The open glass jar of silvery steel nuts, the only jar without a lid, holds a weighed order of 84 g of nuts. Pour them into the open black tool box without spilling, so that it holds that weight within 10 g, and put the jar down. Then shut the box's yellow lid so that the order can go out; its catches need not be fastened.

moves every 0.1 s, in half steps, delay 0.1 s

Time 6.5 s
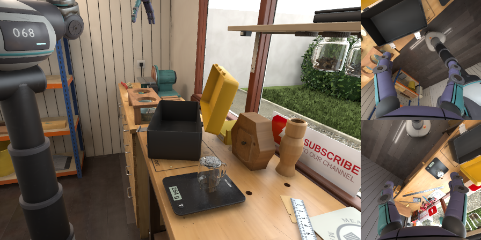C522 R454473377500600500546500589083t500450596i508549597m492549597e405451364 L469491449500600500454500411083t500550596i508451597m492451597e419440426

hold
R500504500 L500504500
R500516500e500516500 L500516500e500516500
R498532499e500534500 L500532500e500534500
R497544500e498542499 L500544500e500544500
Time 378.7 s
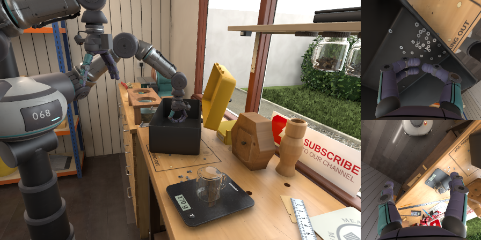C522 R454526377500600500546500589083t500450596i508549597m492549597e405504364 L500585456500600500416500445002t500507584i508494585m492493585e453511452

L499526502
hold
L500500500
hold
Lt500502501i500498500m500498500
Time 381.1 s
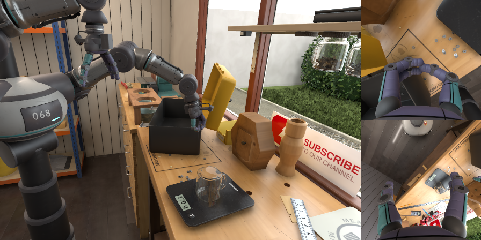C522 R454526377500600500546500589083t500450596i508549597m492549597e405504364 L521580426530595500448517416000t500504584i508498585m492498584e457520431

L525570461496484488500
L510586483499492492500
L502592497499494494500
L500588500500496497500
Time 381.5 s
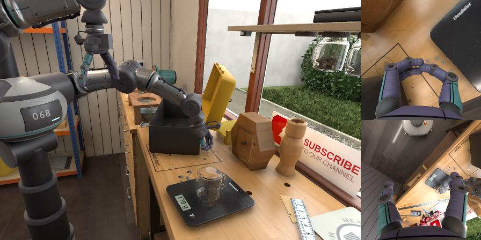C522 R454526377500600500546500589083t500450596i508549597m492549597e405504364 L528595417539592502461519410000t500504584i508498585m492498585e460535425

L499570502
L499548502501498498500
L500534500
L500526500
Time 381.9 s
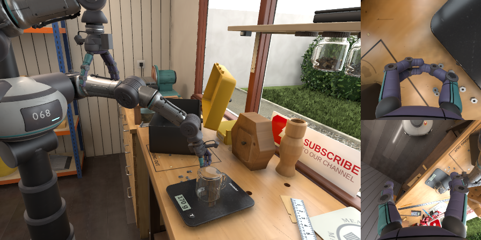C522 R454526377500600500546500589083t500450596i508549597m492549597e405504364 L528610417540591503464519409000t500504584i508498585m492498585e461547425

L499520502
L497512500
L494506498
L488502496
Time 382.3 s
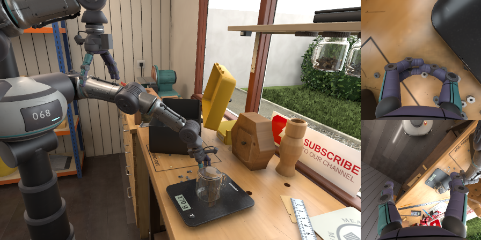C522 R454526377500600500546500589083t500450596i508549597m492549597e405504364 L528615417541591504464520409000t500504584i508498585m492498584e461551425

L477502494t500499499
L469502492
L464500492
L464500492
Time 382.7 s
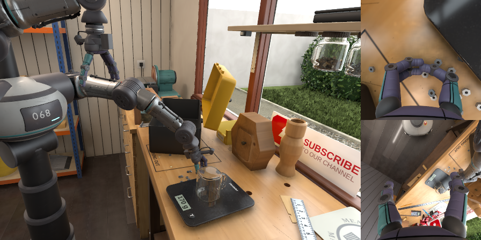C522 R454526377500600500546500589083t500450596i508549597m492549597e405504364 L523615416541591504464520409000t500504584i508498585m492498584e460545422

L464502492
L463502491
L463500491
L464500489
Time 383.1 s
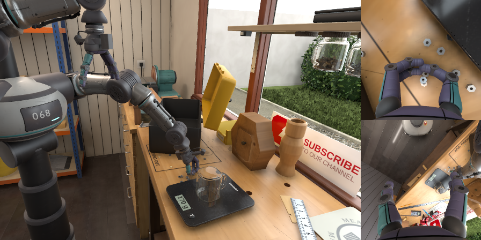C522 R454526377500600500546500589083t500450596i508549597m492549597e405504364 L516615414541591504464520409000t500504584i508498585m492498583e457539418

L465502490
L464502492
L464500492
L467500491
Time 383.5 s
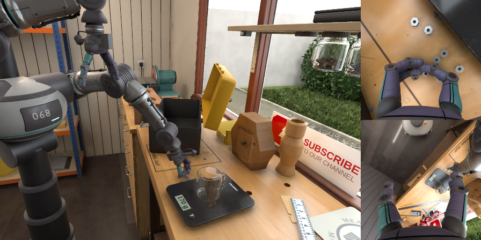C522 R454526377500600500546500589083t500450596i508549597m492549597e405504364 L508615412541591504464520409000t500504584i508498585m492499583e454534415

L476500493
L483500496
L494492498
L502482501500504503500
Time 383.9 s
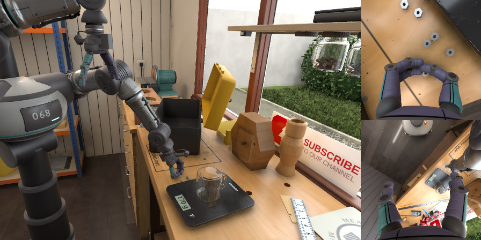C522 R454526377500600500546500589083t500450596i508549597m492549597e405504364 L503615410541591504464520409000t500504584i508498585m492499584e452531413

L507472510502520518500t500501500i500499500m500498501
L512466518504538535500t500506500i500494500m500493500
L514472522506548543500t500508501i500490500m500490500
L514478522508550545500t500507500m500491500
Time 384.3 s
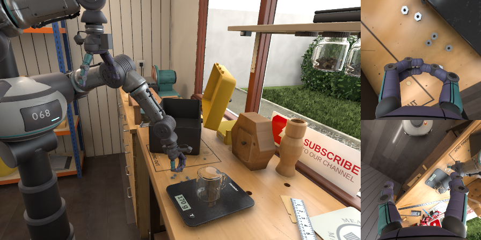C522 R454526377500600500546500589083t500450596i508549597m492549597e405504364 L504610412528596500449515416000t500505584i508497585m492497584e455528420

L511486520506540536500
L507492515503526524500
L503496507501514513500
hold
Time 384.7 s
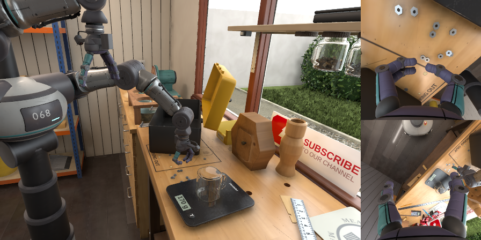C522 R454526377500600500546500589083t500450596i508549597m492549597e405504364 L506606416502600500424501435012t500512584i508489585m492488584e461533428

hold
hold
hold
L496500495500512500500
L493504490500526500500
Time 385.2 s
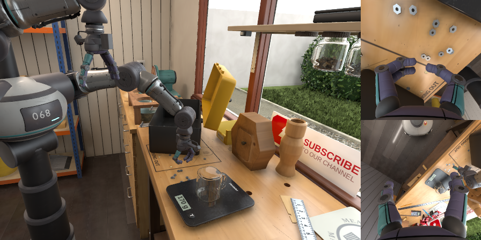C522 R454526377500600500546500589083t500450596i508549597m492549597e405504364 L506606416500600500422500437013t500512584i508488585m492488585e461533429

L486508482501546498500
L480512476500562500500
L478514472500572500500
L478514472500574500500
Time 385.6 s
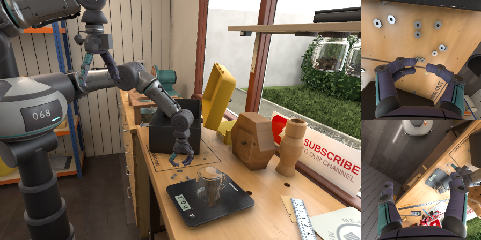C522 R454526377500600500546500589083t500450596i508549597m492549597e405504364 L503608413500600500406500465013t500512584i508488585m492488585e460533428

L480512473500574500500
L480512473500568500500
L485510480500552500500
L489506487500534500500
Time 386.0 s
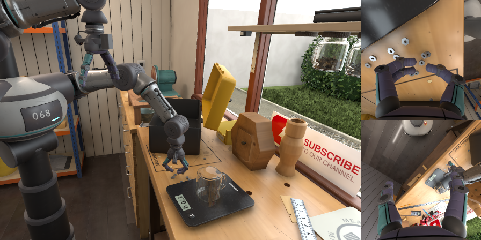C522 R454526377500600500546500589083t500450596i508549597m492549597e405504364 L499611407500600500402500519013t500512584i508488585m492488585e460533426

L495502494500518500500
hold
hold
hold
